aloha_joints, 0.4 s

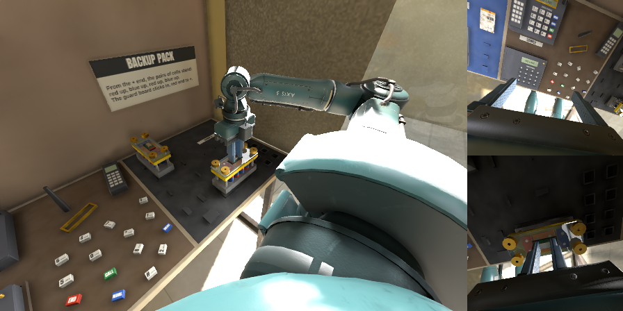R joints 95 91 -88 122 -87 95 -143, 329 -403 98, 0 0 -100, -10 -100 0, 21. L joints 126 25 -103 82 -58 97 -124, 466 106 283, 0 0 -100, 0 -100 0, 110. Torso joints 261. Base. Head -53 39. Camera 80 -67 438, 47 -62 -63, -80 -61 0
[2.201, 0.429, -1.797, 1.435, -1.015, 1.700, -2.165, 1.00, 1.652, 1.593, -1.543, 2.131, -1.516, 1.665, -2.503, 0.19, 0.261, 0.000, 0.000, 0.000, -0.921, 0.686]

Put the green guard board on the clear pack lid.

[2.199, 0.420, -1.798, 1.420, -1.014, 1.705, -2.169, 1.00, 1.627, 1.594, -1.566, 2.126, -1.534, 1.628, -2.510, 0.10, 0.260, 0.000, 0.000, 0.000, -0.921, 0.686]
